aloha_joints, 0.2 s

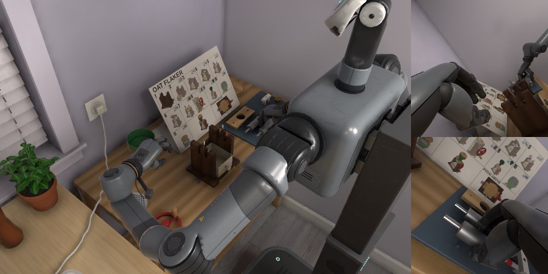R joints -27 37 -20 116 0 -36 33, 423 -290 41, 14 1 -99, 99 7 14, 23, tips 17 28 123, 25 67 124, 6 68 124, -13 42 57. L joints -1 71 -26 94 -22 61 69, 460 242 245, 16 -65 -74, -19 72 -67, 20, tips 17 -28 123, 25 -65 125, 6 -65 124, -13 -40 66. Torso joints 755. Base. Camera -179 725 1090, 50 -52 -69, -72 -69 0
[-0.014, 1.237, -0.453, 1.633, -0.385, 1.067, 1.201, 0.21, 0.017, -0.028, 0.123, 0.025, -0.065, 0.125, 0.006, -0.065, 0.124, -0.013, -0.040, 0.066, -0.468, 0.638, -0.341, 2.024, -0.001, -0.623, 0.574, 0.24, 0.017, 0.028, 0.123, 0.025, 0.067, 0.124, 0.006, 0.068, 0.124, -0.013, 0.042, 0.057, 0.755, 0.000, 0.000, 0.000]

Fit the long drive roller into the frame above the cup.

[-0.016, 1.237, -0.452, 1.633, -0.384, 1.068, 1.199, 0.22, 0.016, -0.028, 0.124, 0.026, -0.066, 0.125, 0.006, -0.065, 0.124, -0.013, -0.041, 0.066, -0.490, 0.670, -0.322, 2.131, 0.016, -0.697, 0.582, 0.08, 0.021, 0.061, 0.109, 0.023, 0.049, 0.118, 0.006, 0.051, 0.117, -0.013, 0.041, 0.057, 0.756, 0.000, 0.000, 0.000]
